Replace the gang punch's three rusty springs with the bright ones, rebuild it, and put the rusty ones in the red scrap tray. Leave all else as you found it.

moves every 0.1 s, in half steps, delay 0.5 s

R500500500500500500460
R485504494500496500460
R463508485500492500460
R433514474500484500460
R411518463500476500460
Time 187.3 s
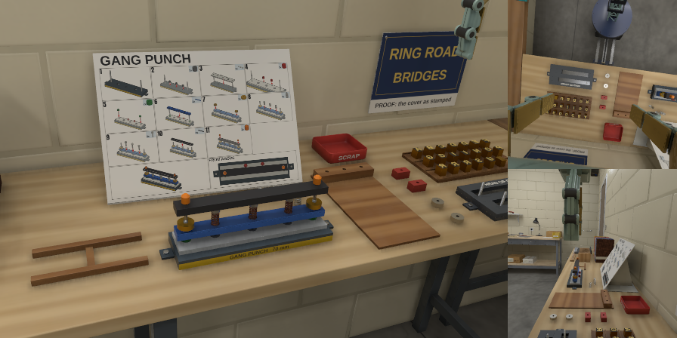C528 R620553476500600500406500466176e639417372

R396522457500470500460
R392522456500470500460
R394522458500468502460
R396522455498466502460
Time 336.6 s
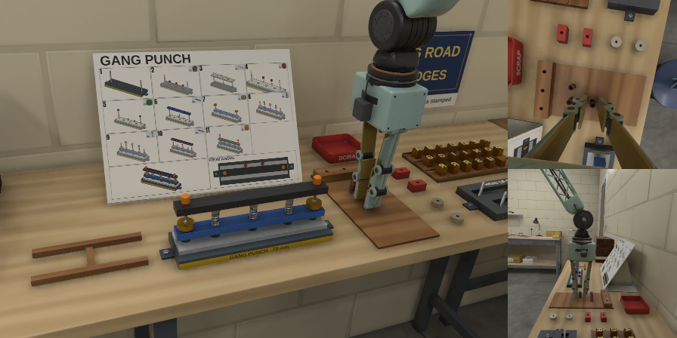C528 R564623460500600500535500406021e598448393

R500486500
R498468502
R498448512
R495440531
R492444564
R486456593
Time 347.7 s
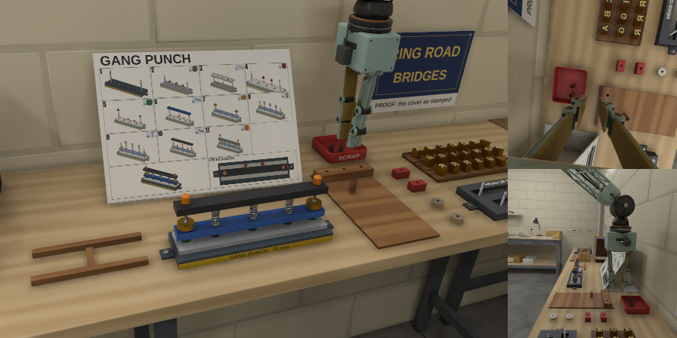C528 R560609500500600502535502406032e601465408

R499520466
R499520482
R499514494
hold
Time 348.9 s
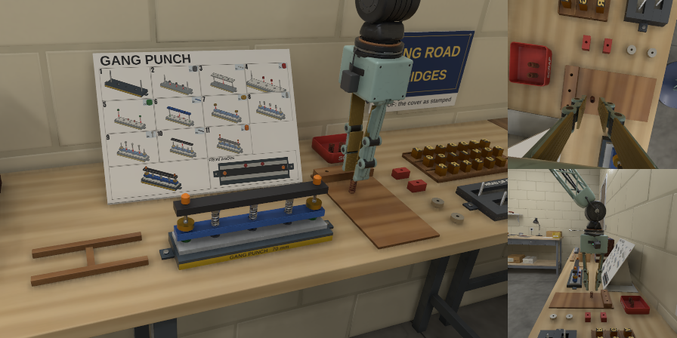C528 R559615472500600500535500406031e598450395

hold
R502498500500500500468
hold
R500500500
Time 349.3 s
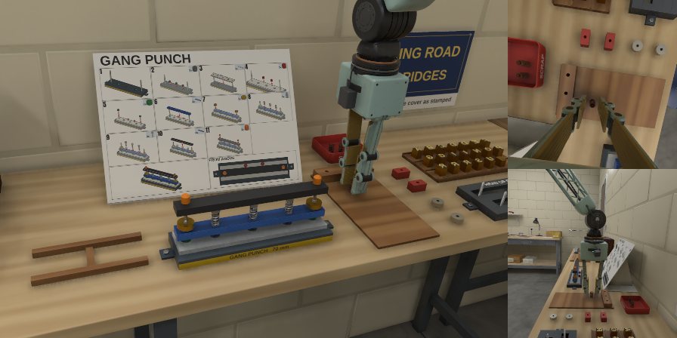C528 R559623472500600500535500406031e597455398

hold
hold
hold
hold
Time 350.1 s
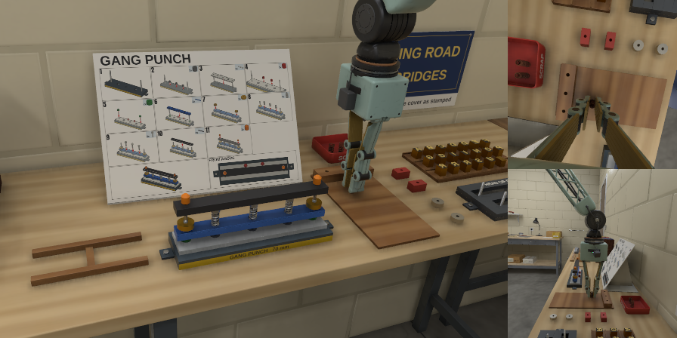C528 R559623473500600500535500406013e597455398

R508464541
R513470569
R515474587
R517480597
R517482599
R520486600
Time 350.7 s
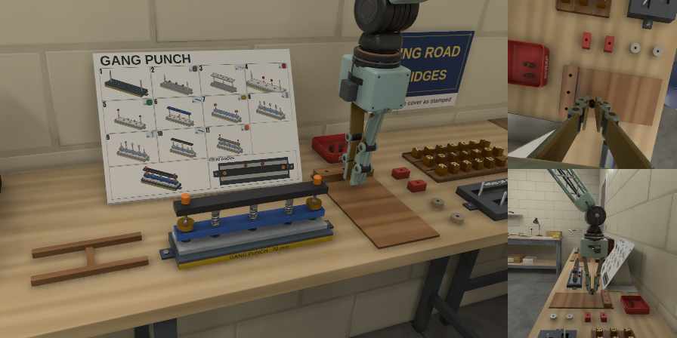C528 R559618474500600501535501406013e598453397

R520490600
R517494595
R515500585
R513508569
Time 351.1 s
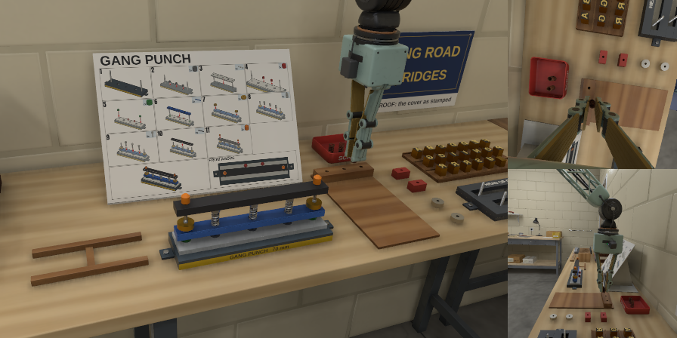C528 R562612490501600498535498406013e601460404

R509514555
R506516536
R503516520
R501510506
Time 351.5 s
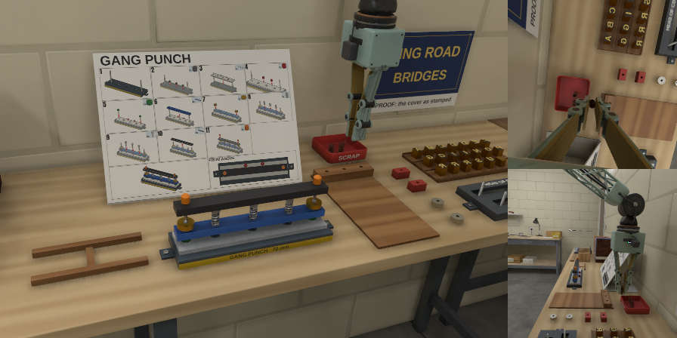C528 R565609511500600498535498406013e604473414

hold
hold
R500516500
R502534500
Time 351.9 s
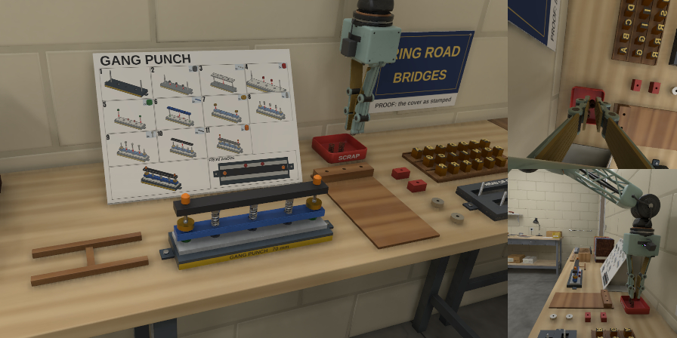C528 R567611522500600499535499406013e605484420

R500548500
R500544500
R500534500
R500526500500500500514
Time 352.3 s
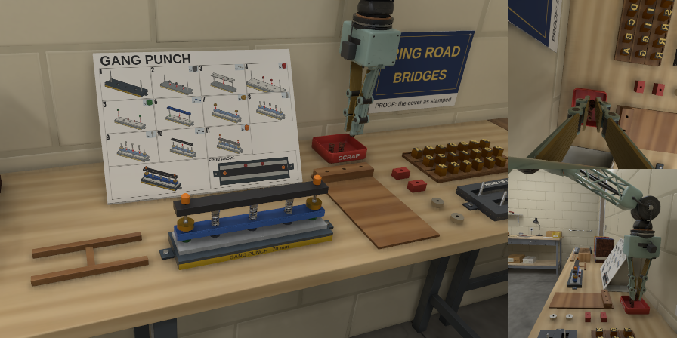C528 R567612523500600500535500406013e605484420

hold
hold
R500498500
hold
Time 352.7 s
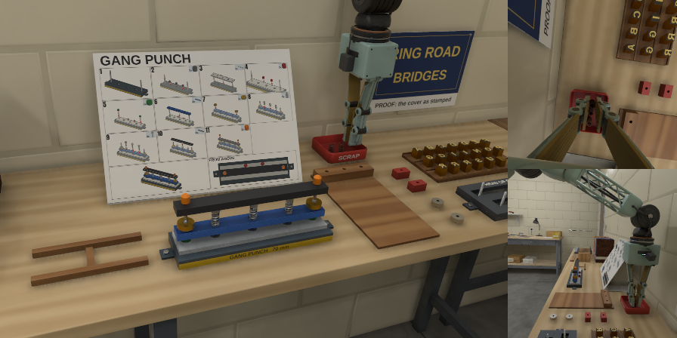C528 R567620523500600500535500406013e605489422

hold
hold
hold
R500462500
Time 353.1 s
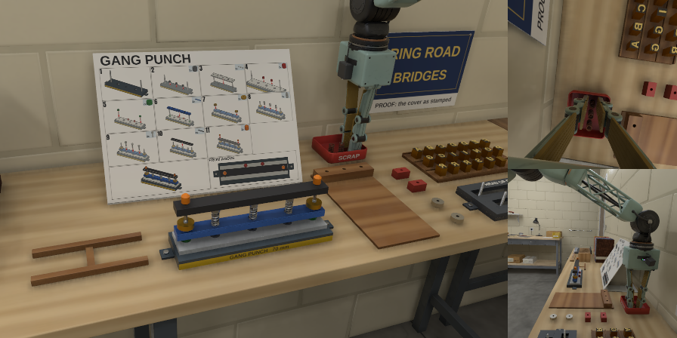C528 R567624523500600499535499406028e604491423

R501424496500500500522
R510404470
R520418444
R527428425500500500500
R530430416498500500540
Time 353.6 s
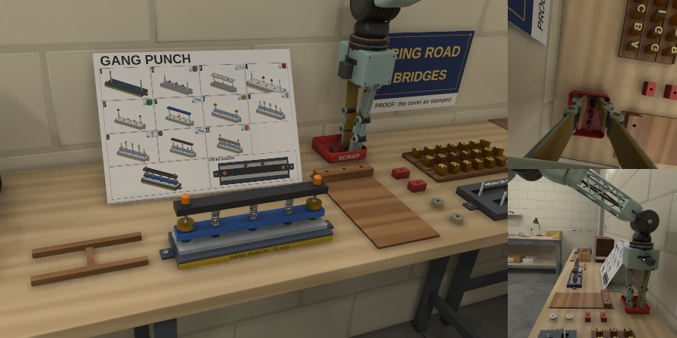C528 R567624523500600500535499406027e604491422

R531436412496500501540
R533440410496500499540
R533444410496500499540
R529450414496500499540
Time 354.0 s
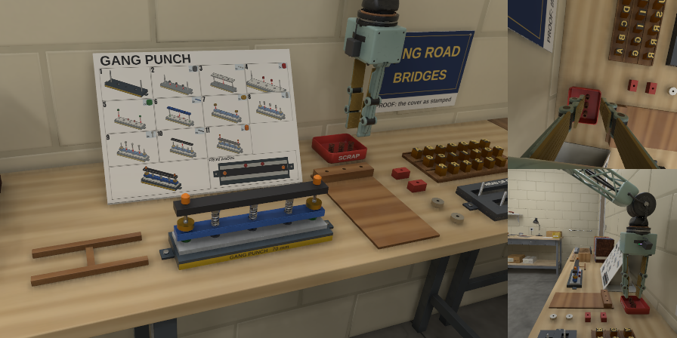C528 R569608517500600500535500406048e607475416

R527462427493500497540
R521476440493500497540
R514496459494500499540
R508508476496500499532
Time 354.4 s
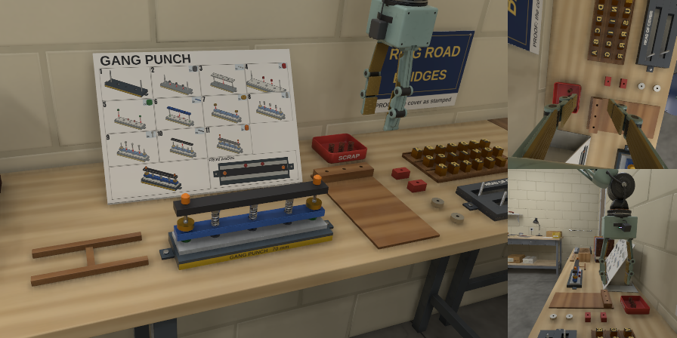C528 R576594500499600502535502406087e612451401

R503508491
hold
hold
hold
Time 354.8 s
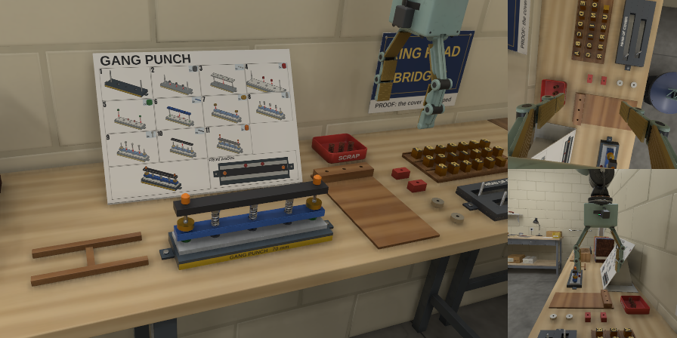C528 R582585484499600502535502406144e617436389

hold
hold
hold
hold
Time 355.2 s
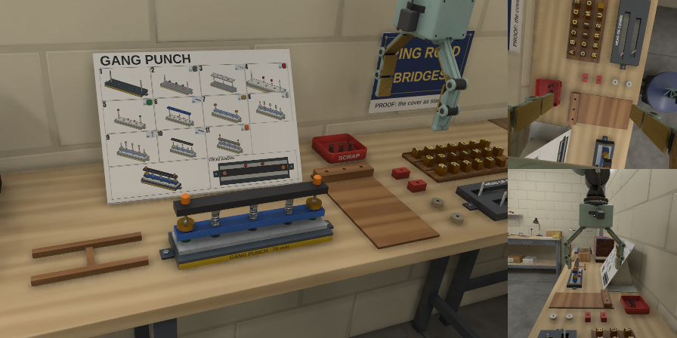C528 R583586481500600501535501406176e617435389

hold
hold
hold
hold
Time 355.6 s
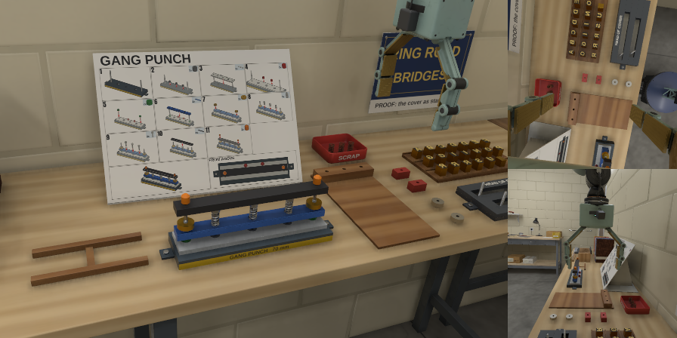C528 R583586481500600500535500406176e617436389

hold
hold
hold
hold
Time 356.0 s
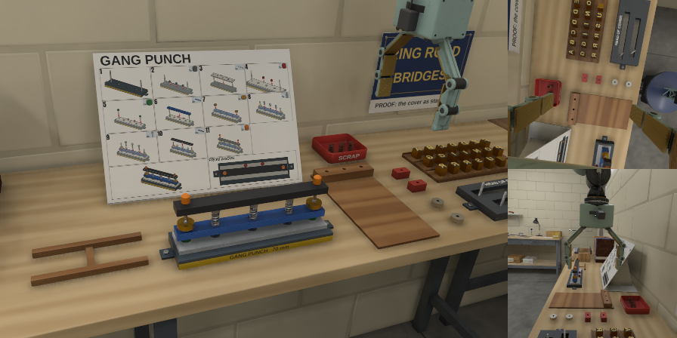C528 R583586481500600500535500406176e617436389

hold
hold
hold
hold
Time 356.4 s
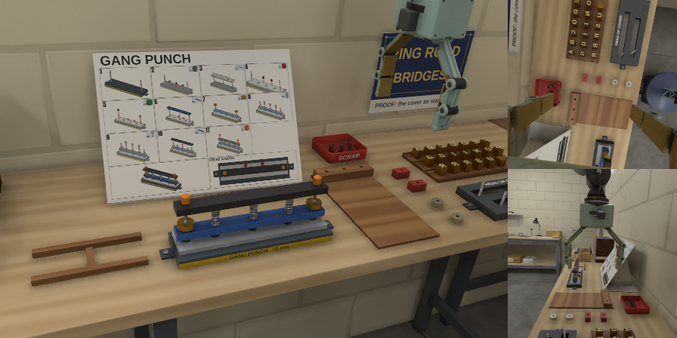C528 R583586481500600500535500406176e617436389

done
